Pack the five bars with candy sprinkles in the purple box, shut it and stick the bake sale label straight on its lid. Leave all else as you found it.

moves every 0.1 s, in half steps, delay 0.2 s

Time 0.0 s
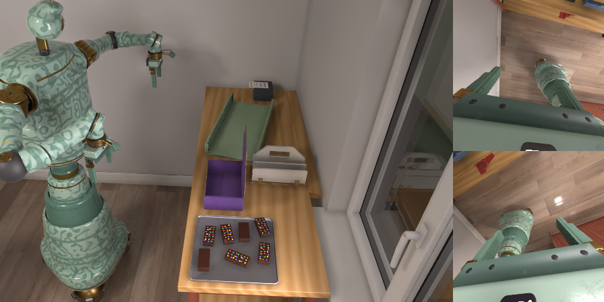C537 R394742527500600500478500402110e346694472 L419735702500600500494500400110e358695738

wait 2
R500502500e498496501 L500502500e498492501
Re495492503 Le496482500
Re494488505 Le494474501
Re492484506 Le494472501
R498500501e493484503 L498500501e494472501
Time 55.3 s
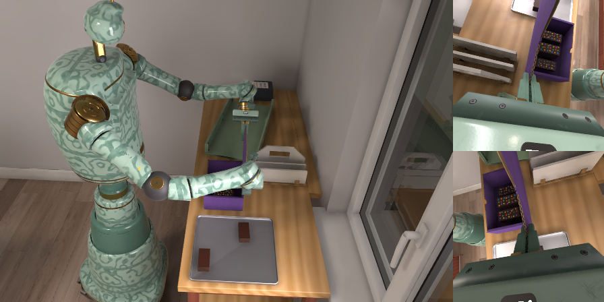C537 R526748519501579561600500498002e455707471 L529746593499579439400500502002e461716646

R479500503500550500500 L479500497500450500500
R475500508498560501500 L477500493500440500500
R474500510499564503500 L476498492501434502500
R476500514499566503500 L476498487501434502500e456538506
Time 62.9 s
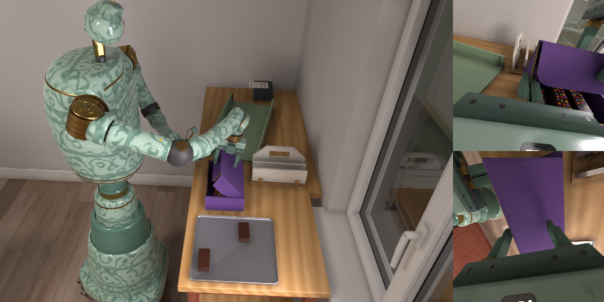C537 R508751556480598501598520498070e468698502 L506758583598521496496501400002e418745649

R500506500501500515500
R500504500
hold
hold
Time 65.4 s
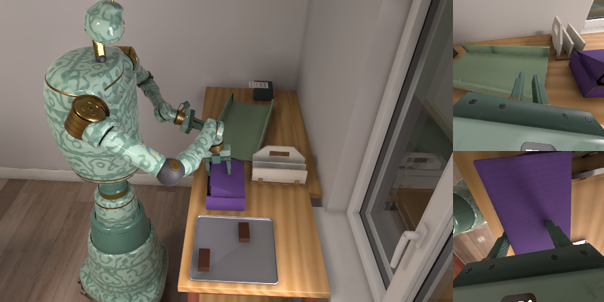C537 R503764556517599500599483499071e461710491 L490752628592539507493533406016e406724686

L504494615525498515500
L506494615525498515500
R499504498 L505494608524500513500
L504494591521500512500
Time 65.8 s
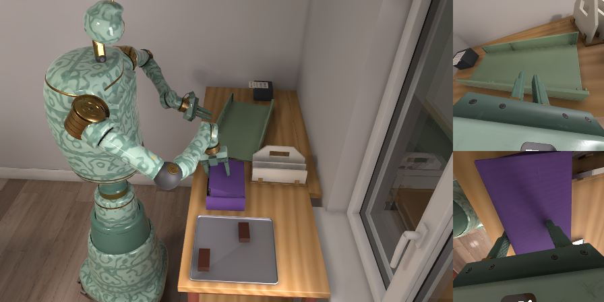C537 R502766556523597501597477499071e459712489 L491751653587547514488549413016e405703700

L502494568515498508500
L502496541509498505500
L501498520
hold
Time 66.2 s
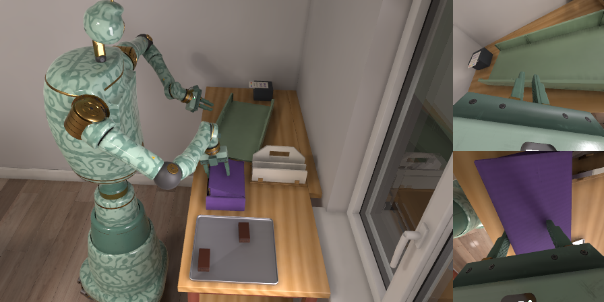C537 R502766556523597501597477499071e459712490 L492750670584550521485559420016e406685705

hold
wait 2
R500500500500500500500
hold
hold
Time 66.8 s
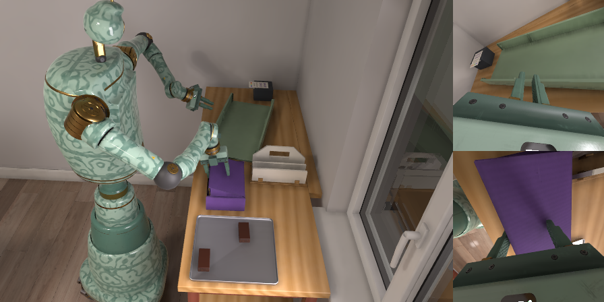C537 R502766556523597501597477499071e459712490 L492750671583551522485559421016e406683705

hold
R500500500500500500500
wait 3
R500500500501500502514
R499502498499500512500
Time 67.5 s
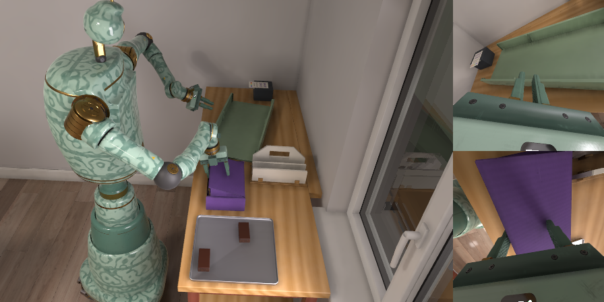C537 R502766556523597501597477499071e459712489 L492750671583551522485559421016e406683705

R496504497498500519500
R496504500500500522500
R496508500501500526500
R496508500501500526500
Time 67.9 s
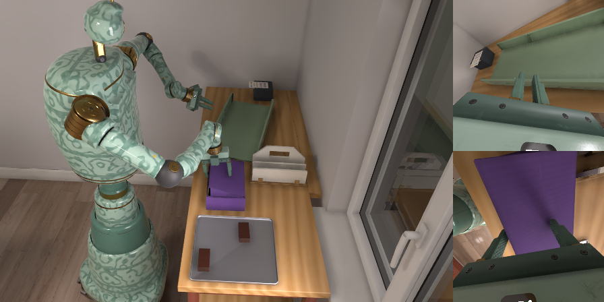C537 R502766556515599500599485499085e460711491 L492750671583551522485559421016e406683705

R497508499501500526500
R497510499500500524500
R500510500499500521500
R500510500499500516500
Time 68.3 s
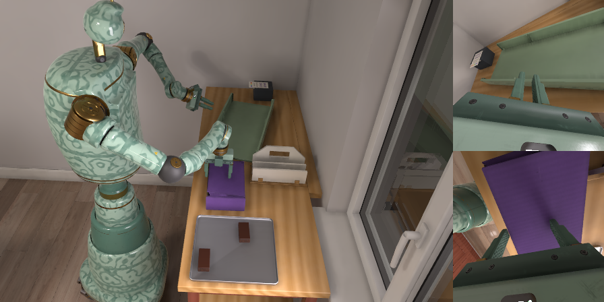C537 R501767556497600501600503499084e462710495 L492750671583551522485559421016e406683705

R500508500502500513500
R500506500502500508500
R500506500500500504500
R500508500
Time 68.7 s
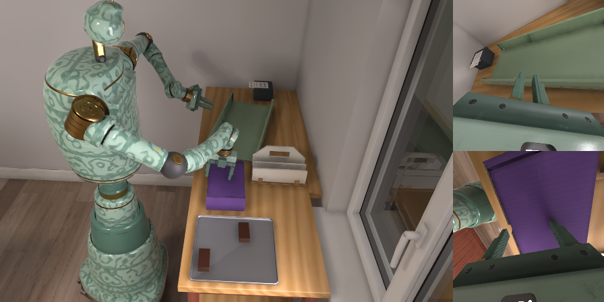C537 R501768556486599501599514499084e463709499 L492750671583551522485559421016e406683705

hold
hold
R500496500 L487500519504500505514
R499482498 L469502542510500506500
R497464495 L451502565515500508500
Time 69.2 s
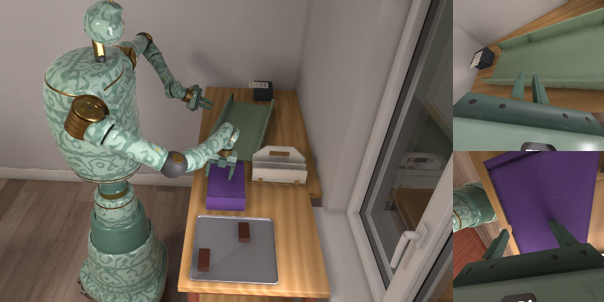C537 R501768556486599500599514499084e463709499 L492750671583551522485559421016e406683705

R494452487 L438502579519500511500
R493454466 L431500588519500513500
R488464448 L430500591521500512500
R488474437 L430500594521500512500
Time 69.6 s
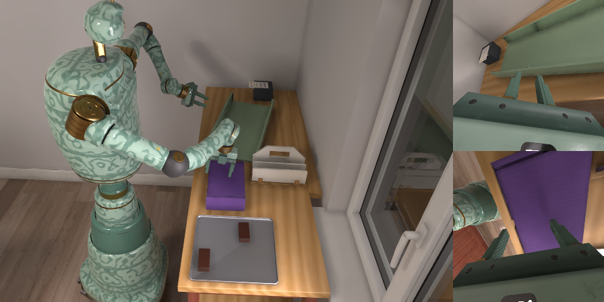C537 R501762555485599500599515499085e465705497 L483751683580553527481566427030e406669705

R488480433 L428500595521500512500
R487484431 L428502595521498512500
R485484432 L430502594521498512500
R485484432 L430500594519500513500
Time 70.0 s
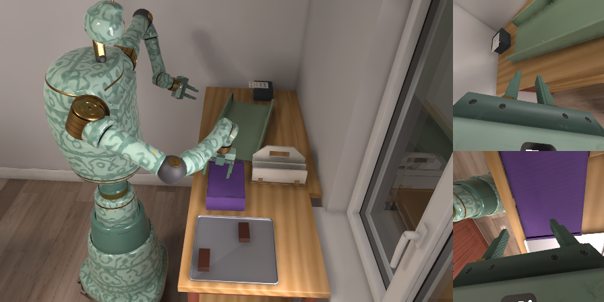C537 R499756543486599501599514499085e463702484 L468751703576555534475574438030e407654703

R485482432 L430500594519500513500
R487482431e475492448 L430500594522498514500e505496497
R488484433 L429500592522498514500e509506500
R487486435 L429500592521498512500
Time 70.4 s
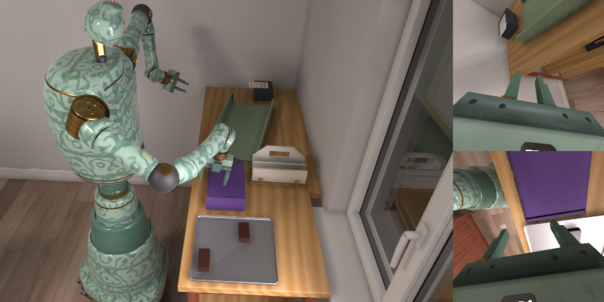C537 R496753529485599501599515499085e458700471 L454751723571556543468580449030e407649702

R486484438 L430500591521500512500
R487484444 L433500587519500511500
R491488453 L441500580518498509500
R494492465 L452500563515498508500
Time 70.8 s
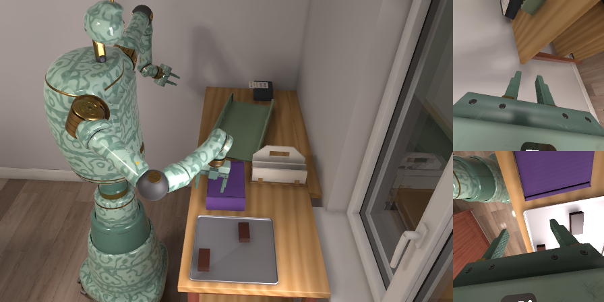C537 R493749515485599501599515499085e452698460 L439752742566554551461584461030e408651702

R495494476 L464500546512498507500
R498496486 L479500526
hold
hold
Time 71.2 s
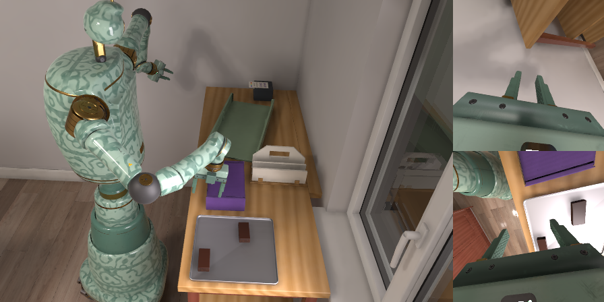C537 R491747507485599501599515499085e448696455 L430752755563553557457585470030e406655703

hold
hold
B500500499
B499504493
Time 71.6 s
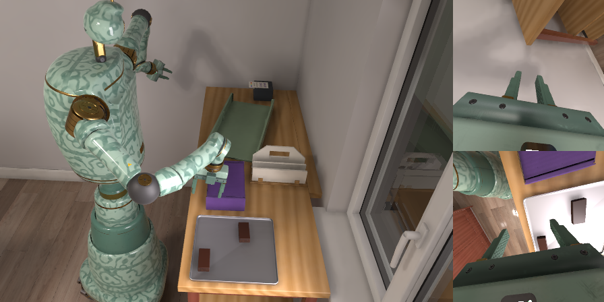C537 R491747506485599501599515499085e448695454 L428752758562552558456585471030e406655704

B497510481
B495517467
B493524455
B492530444
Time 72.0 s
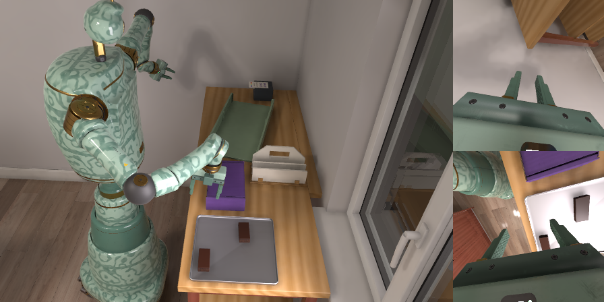C537 R488747505485599501599515495085e445695455 L435752758564552556455585473030e409655705

B491535435
B491539428
B490541423
B490542422
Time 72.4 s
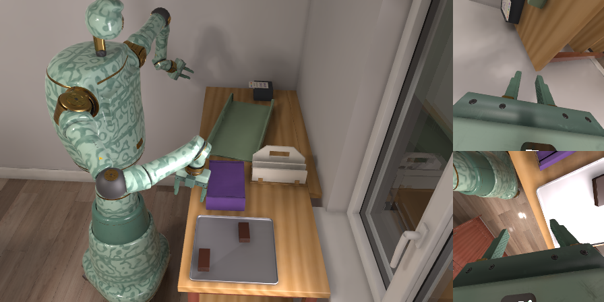C537 R474747502485599504596515479085e424695459 L463752761573552544451585481030e427655712

B490541423
B491539427
B492535434
B492531443
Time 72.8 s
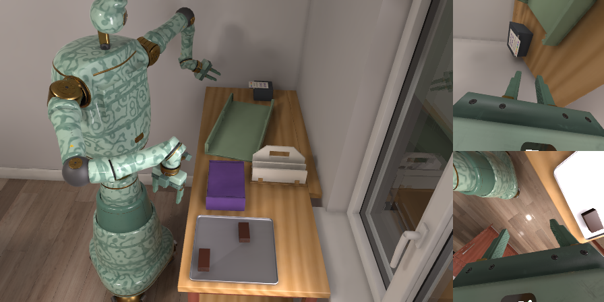C537 R454747502487599507589515457085e396695471 L502752756581552527448585492030e456655716

B493525453
B495518465
B497511479
hold
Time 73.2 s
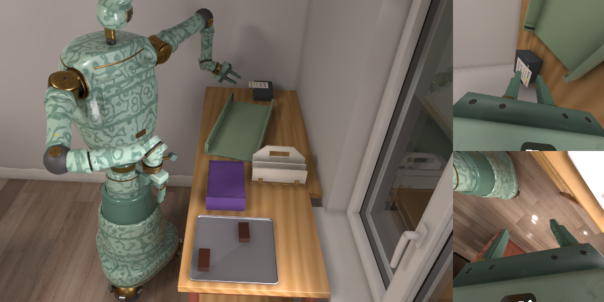C537 R440747504488599509581515444085e377695484 L528752748584552514447585500030e478655716

hold
hold
hold
hold
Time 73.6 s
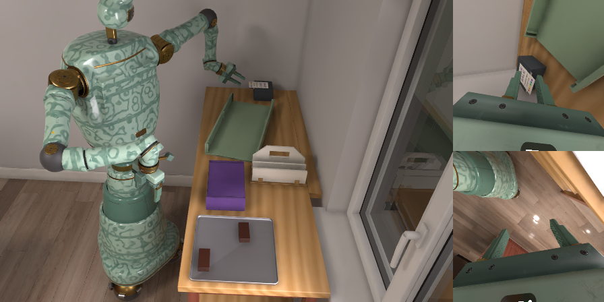C537 R438747505488599509580515442085e373695487 L532752746584552512447585502030e483655715

L506504513506490508500
L512510530511480515500
L517522558510480515500
L520538584503488512500
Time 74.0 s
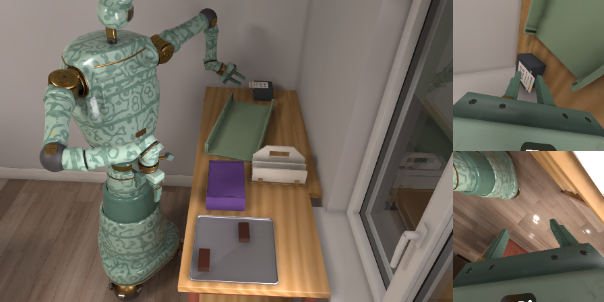C537 R438747505488599509580515442085e373695487 L533753748582555517444583502030e483655715

L520548592496502500500
L518552584490512489500
L513548556491514486500
L507540528494512487500
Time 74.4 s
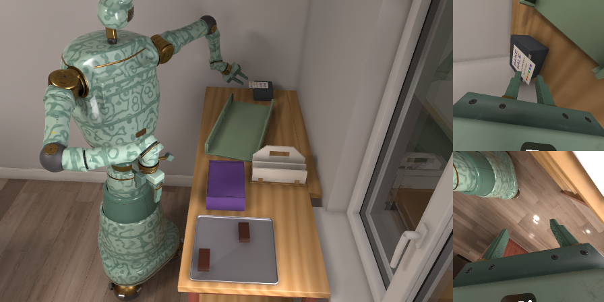C537 R439747505488599509580515442085e373695487 L538761764579558521441581500030e482664717

L503522510498508492500
hold
L500500500
hold
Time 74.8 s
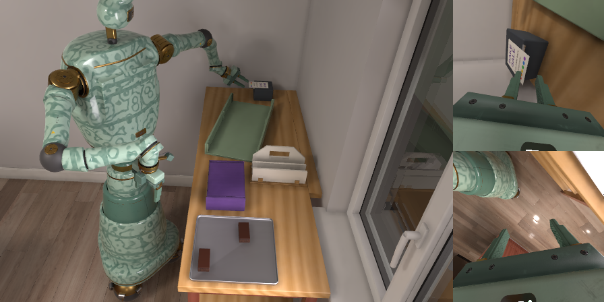C537 R438747505488599509580515442085e373695487 L540768770584553512447585501030e477682721

L502500499
L513498500
L529498500500498500500
L535498499
L535496499
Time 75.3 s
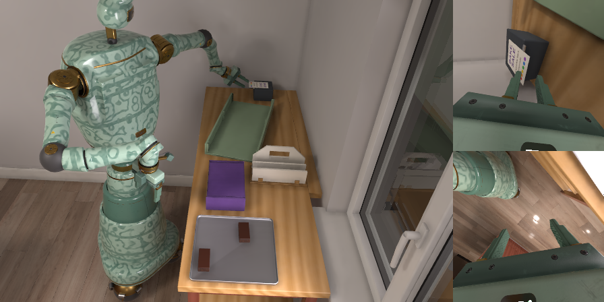C537 R438747505488599509580515442085e373695487 L541768770584553512447585501030e477683721

L522490500
L509484500
hold
L500494500
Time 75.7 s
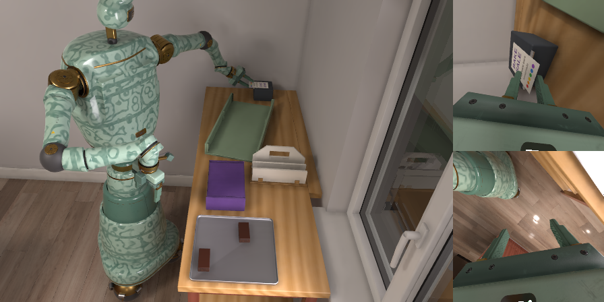C537 R438747505488599509580515442085e373695487 L547767770584553513447585501030e477684720

hold
hold
L500498500499500498470
hold
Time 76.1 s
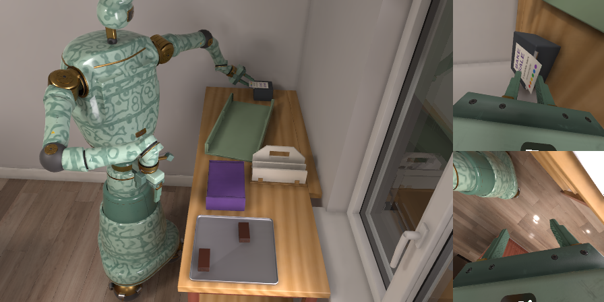C537 R438747505488599509580515442085e373695487 L548765770584553513447585500030e478682720

L500500500500500500500
hold
L503492501
L503470501
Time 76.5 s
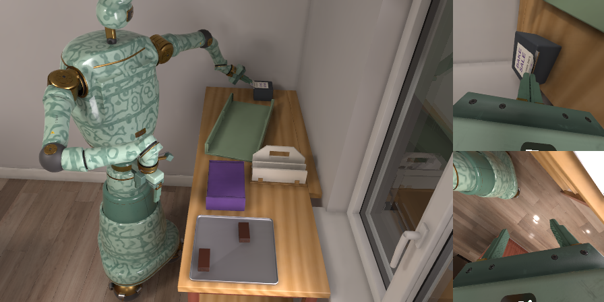C537 R438747505488599509580515442085e373695487 L547765770584552513448585500000e478682720

L503436496
L501410488
L497418461
L492452424
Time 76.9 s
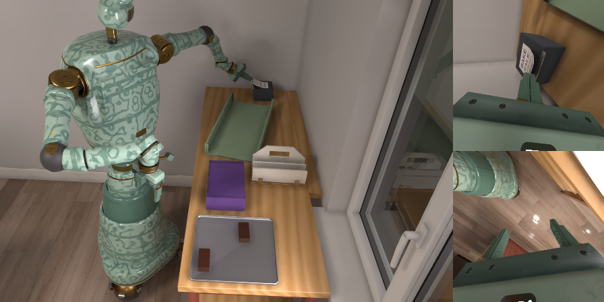C537 R439747505488599509580515442085e373695487 L548759770584552513447585500000e480675720

L490482396
L492496386
L491500384e508456479
L490500383e508462479
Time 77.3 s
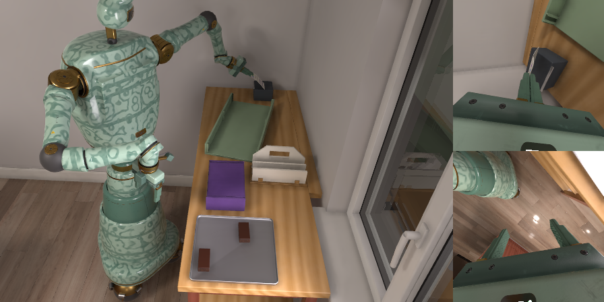C537 R438747505488599509580515442085e373695487 L546747756584552514447585500000e483656715

L490500383e508472480
L490498383
L489500385
L491500384497502499500
